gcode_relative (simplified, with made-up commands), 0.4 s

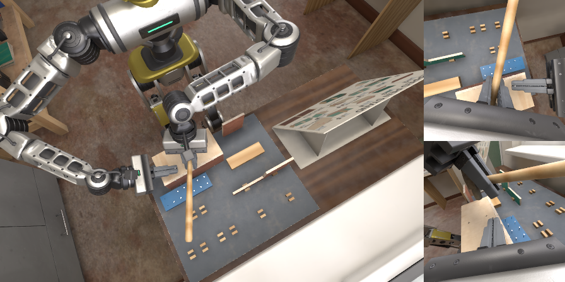R 429 -159 140, 20 88 -43, 98 -22 0, 1. L 453 -102 181, 38 -18 -91, -45 -89 -1, 12. Base. Camera 638 -89 806, -33 11 -94, 47 88 -6

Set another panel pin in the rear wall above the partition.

T1 G91 G1 X-9.3 Y52.6 Z-18.2 A0.3 B-0.3 C1.9 S0.0
T2 G91 G1 X0.0 Y0.0 Z0.0 A0.0 B0.0 C0.0 S0.0
